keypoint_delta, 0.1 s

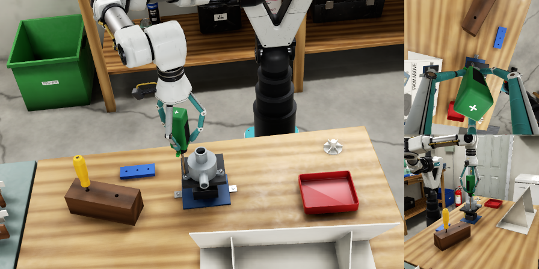R -134 972 1016, -1 100 -1, 28 1 96, 39, tips 0 -22 199, 24 16 199, -23 15 199. Camera 1198, -6 68 73, 100 8 0

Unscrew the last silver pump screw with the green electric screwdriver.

R500504500505500515496500485t500521494i445481473m555481472
